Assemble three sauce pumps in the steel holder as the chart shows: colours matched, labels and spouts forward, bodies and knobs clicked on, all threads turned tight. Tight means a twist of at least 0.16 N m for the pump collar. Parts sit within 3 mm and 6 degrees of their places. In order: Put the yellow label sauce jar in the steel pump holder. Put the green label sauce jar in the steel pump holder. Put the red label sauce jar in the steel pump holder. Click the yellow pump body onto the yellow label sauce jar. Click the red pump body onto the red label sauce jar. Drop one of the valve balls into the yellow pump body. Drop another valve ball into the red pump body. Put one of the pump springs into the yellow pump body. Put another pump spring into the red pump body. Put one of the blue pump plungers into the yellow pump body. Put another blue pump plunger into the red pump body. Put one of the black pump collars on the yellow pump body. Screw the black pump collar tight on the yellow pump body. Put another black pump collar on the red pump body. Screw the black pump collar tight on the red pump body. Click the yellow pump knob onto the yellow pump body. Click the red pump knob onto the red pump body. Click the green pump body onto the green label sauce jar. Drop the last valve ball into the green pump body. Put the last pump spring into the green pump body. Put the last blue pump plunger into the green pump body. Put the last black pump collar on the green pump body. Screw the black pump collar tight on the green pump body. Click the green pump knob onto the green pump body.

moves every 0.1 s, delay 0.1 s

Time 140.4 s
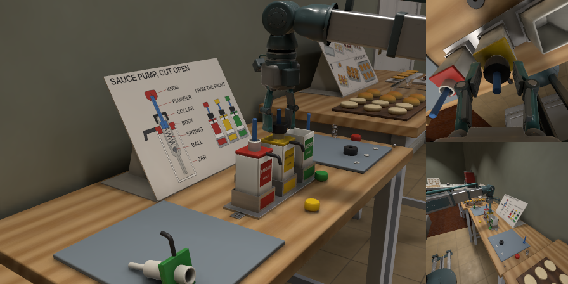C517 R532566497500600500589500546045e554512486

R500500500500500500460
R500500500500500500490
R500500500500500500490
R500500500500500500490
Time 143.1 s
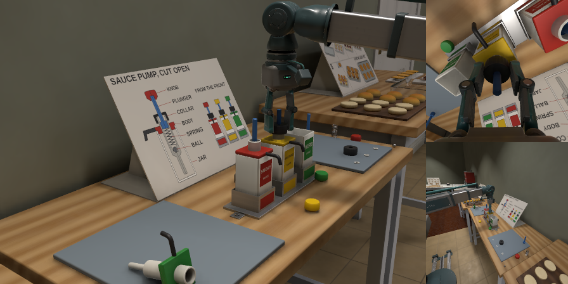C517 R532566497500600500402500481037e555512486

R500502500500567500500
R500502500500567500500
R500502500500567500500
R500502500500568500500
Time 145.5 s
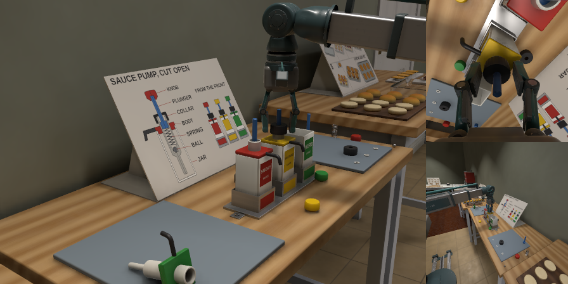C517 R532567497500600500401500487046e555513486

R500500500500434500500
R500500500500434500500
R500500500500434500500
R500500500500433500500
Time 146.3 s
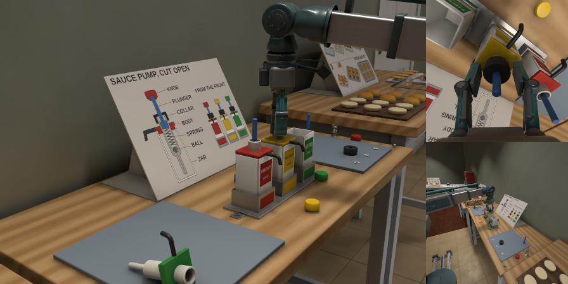C517 R532567497500600499521499402046e554513486

R500500500501433500500
R500500500500433500500
R500500500500433500500
R500500500500434500500
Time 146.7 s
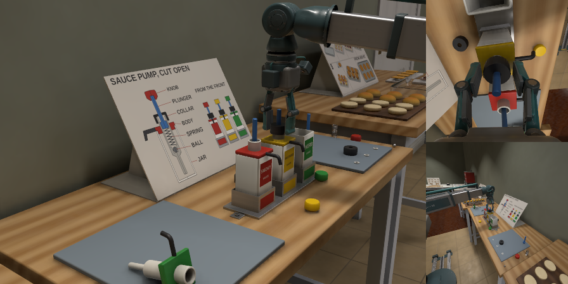C517 R532567497500600500586500449046e554513486

R500500500500434500500
R500500500500434500500
R500500500500437500500
R500500500500456500500
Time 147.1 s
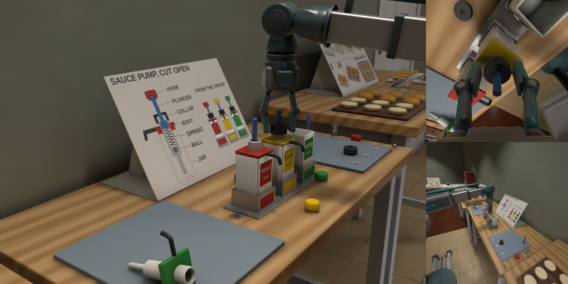C517 R532567497500600500596500527046e554513486

R500500500500478500500
hold
R500500500500499500485
hold
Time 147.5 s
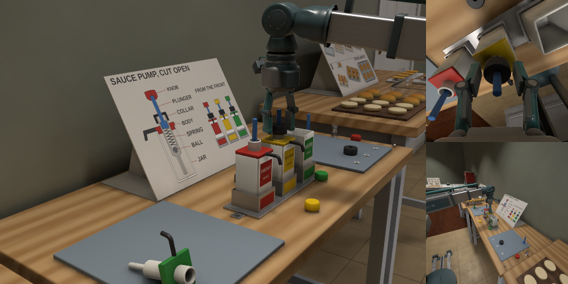C517 R532567497500600500589500546045e554513486

hold
hold
hold
R500500500500500500493
R500500500500504500504
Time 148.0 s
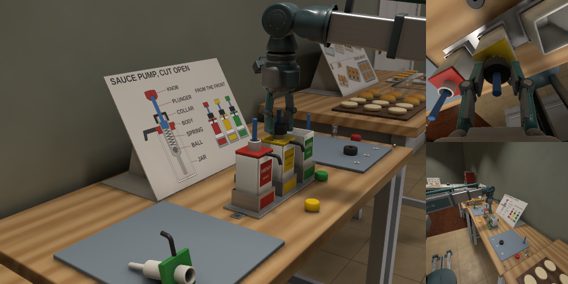C517 R532567497500600500589500546037e554512486

R500501500500523500500
R500501500500545500500
R500501500500560500500
R500501500500565500500
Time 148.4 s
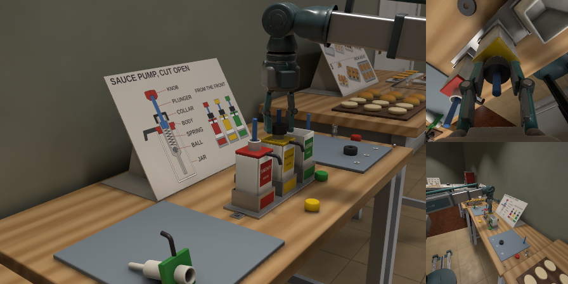C517 R532567497500600500599500513037e554513486

R500501500500566500500
R500501500500566500500
R500501500500567500500
R500501500500567500500
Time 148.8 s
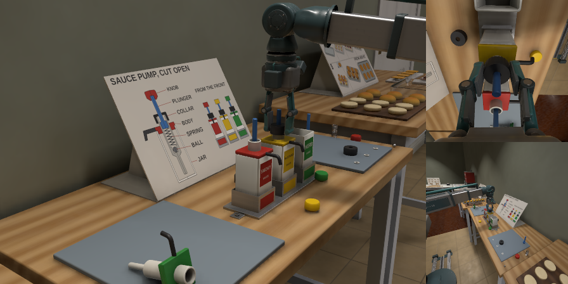C517 R532567497500600500571500429037e555513486

R500501500500567500500
R500501500500566500500
R500501500500566500500
R500501500500567500500
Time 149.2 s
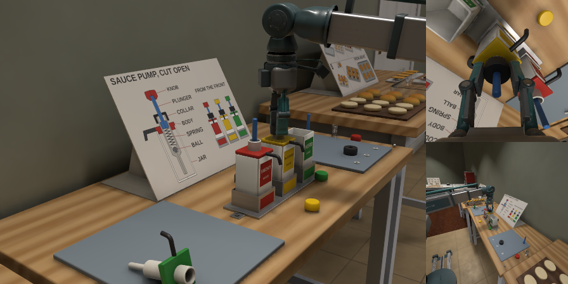C517 R532567497500600500496500400037e555513486

R500501500500567500500
R500501500500567500500
R500501500500566500500
R500501500500566500500
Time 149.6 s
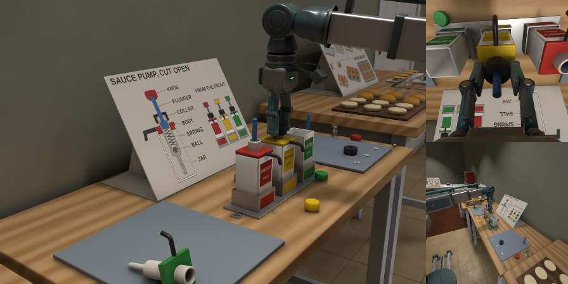C517 R532567497500600500424500435037e555513486

R500501500500567500500
R500501500500567500500
R500501500500567500500
R500501500500567500500
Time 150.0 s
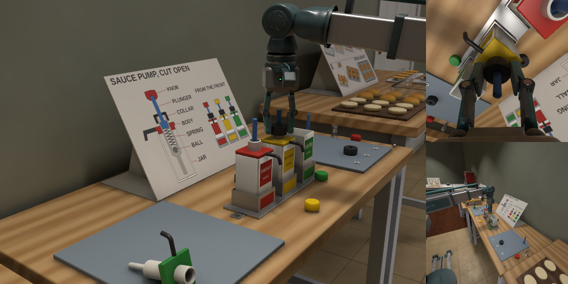C517 R532567497500600500401500512037e554513486

R500501500500567500500
R500501500500566500500
R500501500500566500500
R500501500500563500500
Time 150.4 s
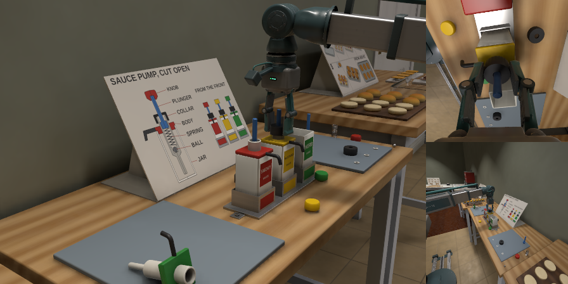C517 R532567497500600500433500575037e554513486

R500501500500544500500
R500501500500522500500
hold
hold
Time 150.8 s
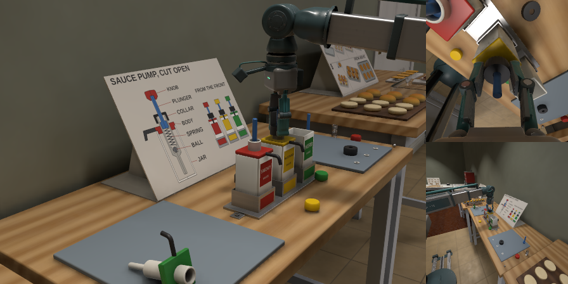C517 R532567497500600500477500597037e554513486

hold
R500500500500500500510
R500500500500500500509
hold
hold
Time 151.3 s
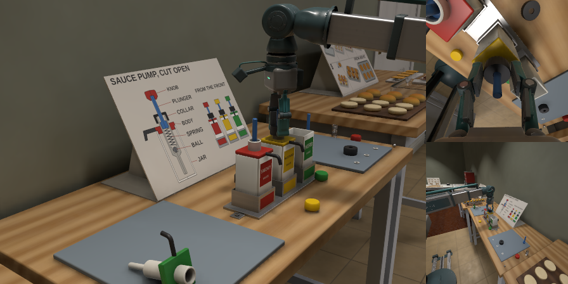C517 R532567497500600500477500597047e554513486

R500500500500496500500
R500500500500477500500
R500500500500455500500
R500500500500440500500
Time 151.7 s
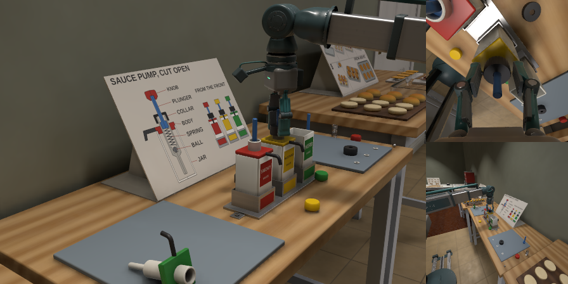C517 R532567497500600500462500593046e554513486

R500500500500435500500
R500500500500434500500
R500500500500433500500
R500500500500433500500
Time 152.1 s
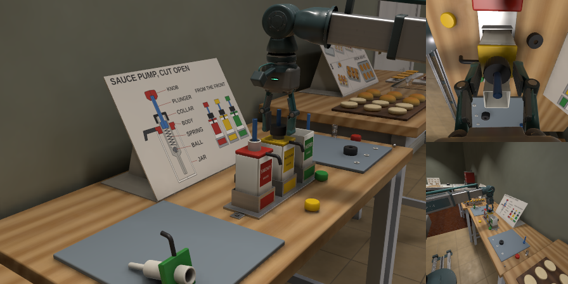C517 R532567497500600500407500538046e555513486

R500500501500433500500
R500500501500434500500
R500500500500434500500
R500500500500434500500
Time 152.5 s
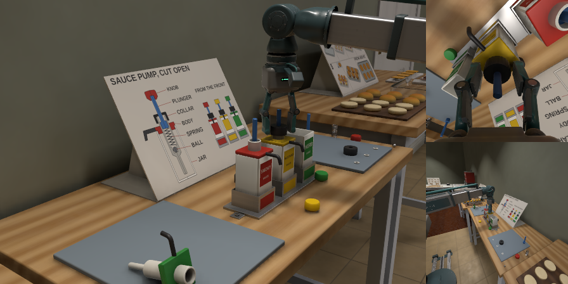C517 R532567497500600500410500457046e555513486

R500500500500433500500
R500500500500433500500
R500500500500433500500
R500500500500434500500
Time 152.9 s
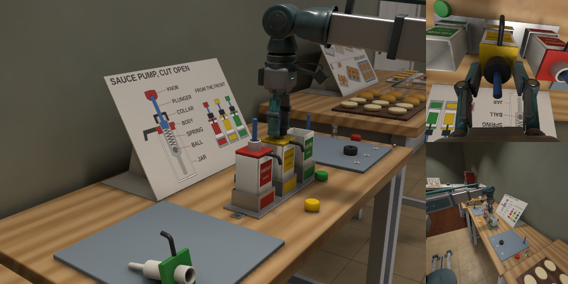C517 R532567497500600500470500405046e555513486

R500500500500434500500
R500500500500434500500
R500500500500433500500
R500500500500433500500
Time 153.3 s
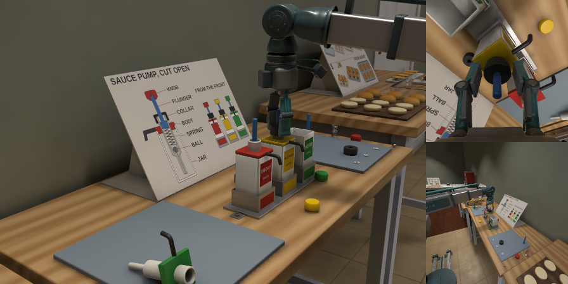C517 R532567497500600500550500413046e555513486

R500500500500433500500
R500500500500434500500
R500500500500434500500
R500500500500434501500
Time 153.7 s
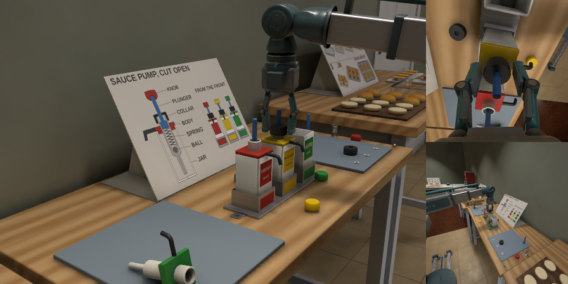C517 R532567497500600500595500468046e554513486

R500500500500437501500
R500500500500456500500
R500500500500478500500
hold
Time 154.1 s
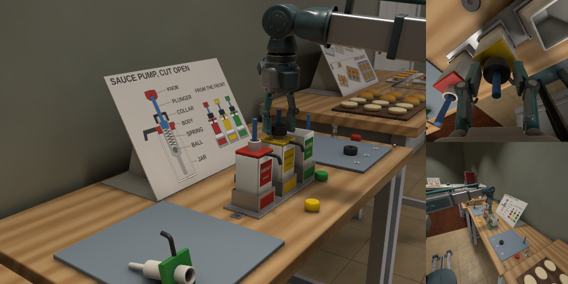C517 R532567497500600500590500543046e554513486

R500500500500499500485
hold
hold
hold
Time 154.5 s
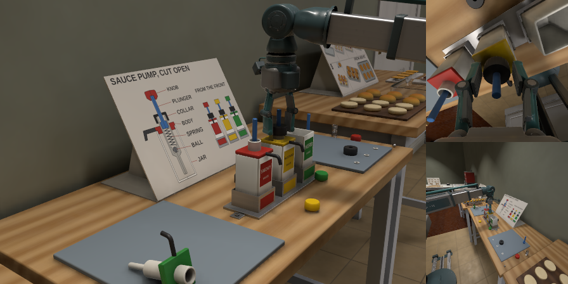C517 R532567497500600500589500546037e554513486

hold
hold
R500500500500504500493
R500501500500523500504
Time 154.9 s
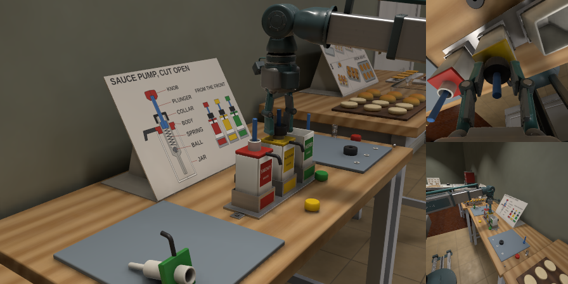C517 R532567497500600500589500545037e554513486

R500501500500545500500
R500501500500560500500
R500501500500565500500
R500501500500566500500
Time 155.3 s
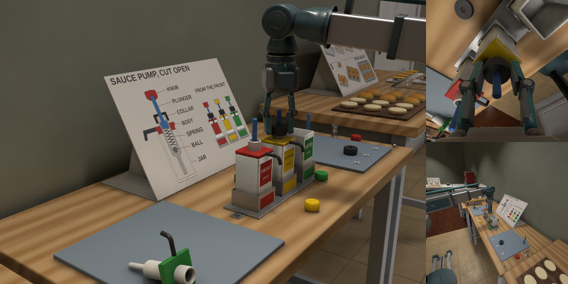C517 R532567497500600500600500493037e554513486

R500501500500567500500
R500501500500567500500
R500501500500567500500
R500501500500566500500
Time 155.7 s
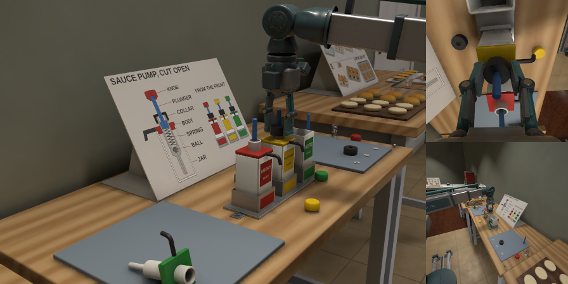C517 R532567497500600500563500422037e555513486

R500501500500566500500
R500501500500566500500
R500501500500567500500
R500501500500567500500
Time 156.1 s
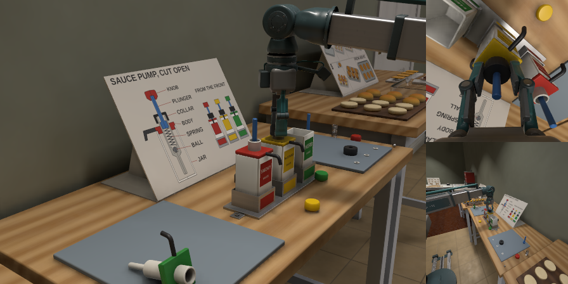C517 R532567497500600500486500401037e555513486

R500501500500567500500
R500501500500567500500
R500501501500567500500
R500501501500566500500
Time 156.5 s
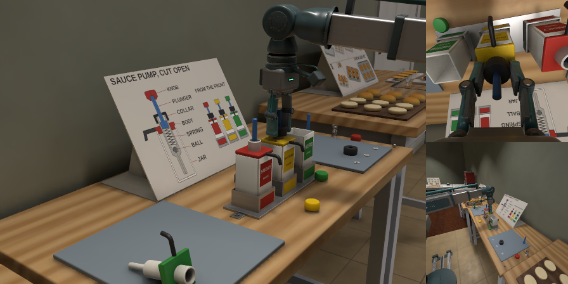C517 R532568497500600500424500436037e555513486

R500501501500566500500
R500501500500567500500
R500501500500567500500
R500501500500567500500
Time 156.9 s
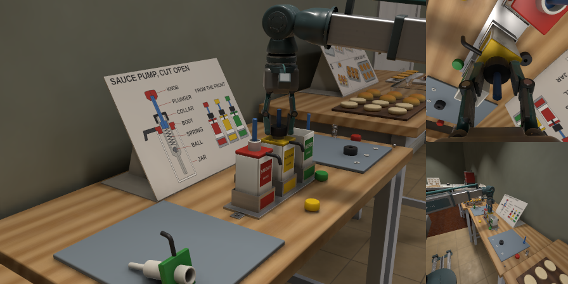C517 R532568497500600500403500523037e555513486

R500501501500566500500
R500501501500566500500
R500501500500563500500
R500501500500544500500
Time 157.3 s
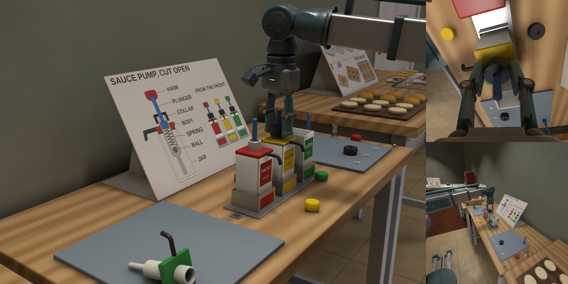C517 R532568497500600500450500586037e554513486

R500501500500522500500
hold
hold
hold
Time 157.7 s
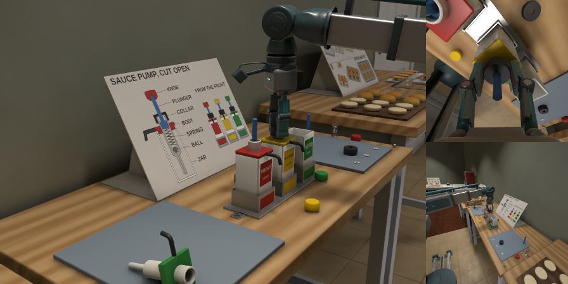C517 R532568497500600500477500597037e554514486

R500501500500500500510
R500501500500500500509
hold
hold
hold
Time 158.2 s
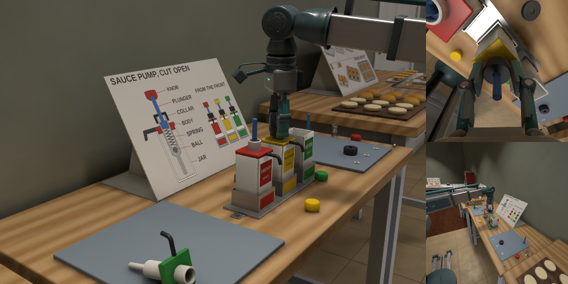C517 R532568497500600500477500597043e554514486

R500499500
R500499500500496500500
R500500500500477500500
R500500500500455500500
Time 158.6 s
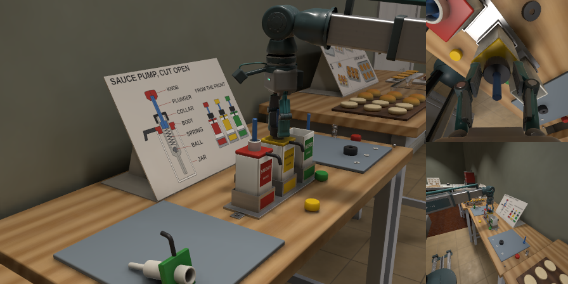C517 R532568497500600500469500595046e554514486

R500500500500440500500
R500500500500435500500
R500500500500434500500
R500500500500434500500
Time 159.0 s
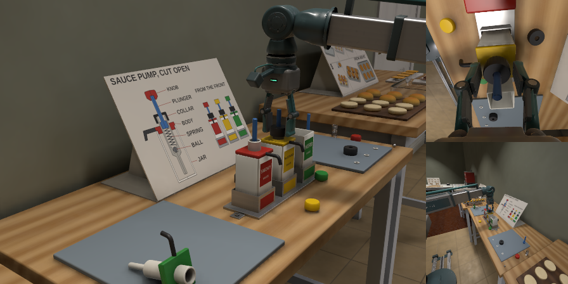C517 R532568497500600500417500556046e554514486

R500500500500433500500
R500500500500433500500
R500500500500433500500
R500500500500434500500
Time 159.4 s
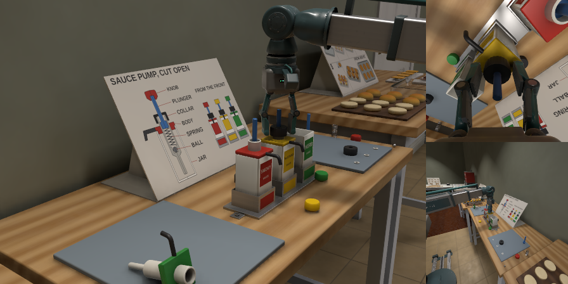C517 R532568497500600500406500467046e555514486

R500500500500434500500
R500500500500434500500
R500500500500433500500
R500500500500433500500
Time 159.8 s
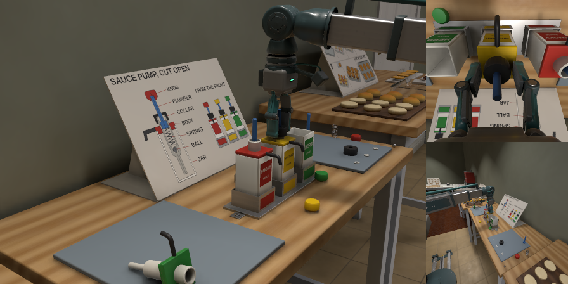C517 R532568497500600500460500408046e555514486

R500500500500433500500
R500500500500434500500
R500500500500434500500
R500500500500434500500
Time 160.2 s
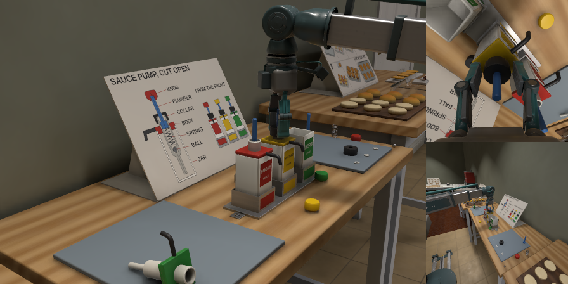C517 R532568497500600500540500409046e555514486

R500500500500433500500
R500500500500433500500
R500500500500434500500
R500500500500434500500
